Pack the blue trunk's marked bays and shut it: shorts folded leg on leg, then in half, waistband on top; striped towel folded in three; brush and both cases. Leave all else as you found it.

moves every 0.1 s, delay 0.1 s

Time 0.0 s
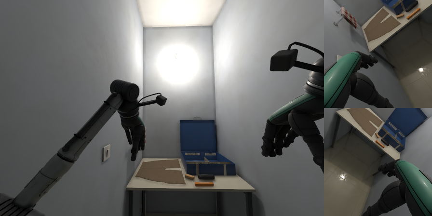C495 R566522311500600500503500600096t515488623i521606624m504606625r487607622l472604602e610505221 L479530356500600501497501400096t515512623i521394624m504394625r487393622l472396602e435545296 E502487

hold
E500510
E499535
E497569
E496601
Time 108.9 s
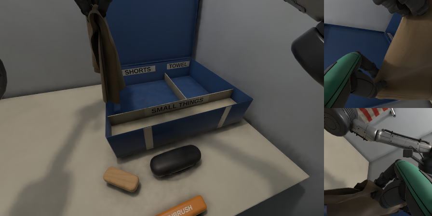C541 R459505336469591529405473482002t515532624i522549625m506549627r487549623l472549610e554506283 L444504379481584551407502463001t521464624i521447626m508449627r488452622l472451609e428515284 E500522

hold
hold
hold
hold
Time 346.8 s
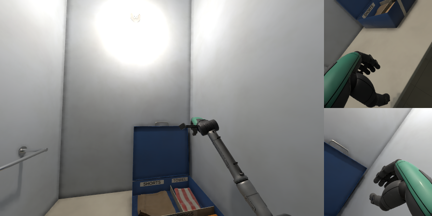C498 R546527426504564576504423564024t515527624i521566625m504566625r487567622l472569609e566570313 L410638319503599513473513405062t515492624i521415626m504414625r487414622l472412609e406613209 E482495

R525478495508504499500
R525479495508505499500
R525478496508505499500
R525478496508504499500e512496497
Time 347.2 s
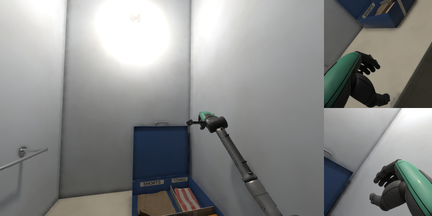C498 R557518424509556583507417555024t515527624i521566625m504566625r487567622l472569609e570569312 L410638319503599513473513405062t515492624i521415626m504414625r487414622l472412609e406613209 E482495

R518484497506503499500
R508493498
hold
hold
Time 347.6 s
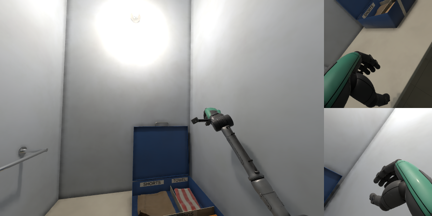C498 R563512424513550586508413549024t515527624i521566625m504566625r487567622l472569609e573568312 L409638319503599513473513405062t515492624i521415626m504414625r487414622l472412609e406613209 E482495

hold
hold
E496503
E476518
E447542
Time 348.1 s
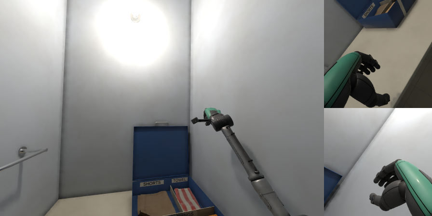C498 R563512424513550586508413549024t515527624i521566625m504566625r487567622l472569609e573568312 L409638319503599513473513405062t515492624i521415626m504414625r487414622l472412609e406613209 E482495

E421563
E412570
E427558
hold
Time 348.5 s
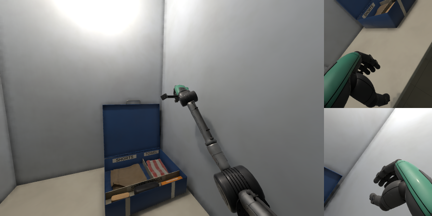C510 R510507432490550586495413550024t515527624i521566625m504566625r487567622l472569609e548563327 L388634291499599513498513401062t515492624i521415626m504414625r487414622l472412609e413608184 E467507

hold
hold
hold
hold
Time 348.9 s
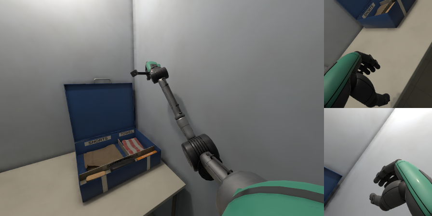C516 R478505431477550584487413548024t515527624i521566625m504566625r487567622l472569609e532560333 L379631273497599513514513402062t515492624i521415626m504414625r487414622l472412609e420605171 E458514

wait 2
B502499501
B507497506
B515493514
B523489521
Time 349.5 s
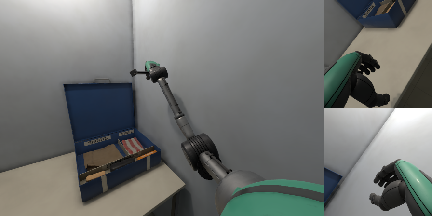C516 R477504431477550584487413548024t515527624i521566625m504566625r487567622l472569609e531560334 L379630274497599513514513402062t515492624i521415626m504414625r487414622l472412609e420605172 E458514

B530486527
B535485531
B537484534
B537483534
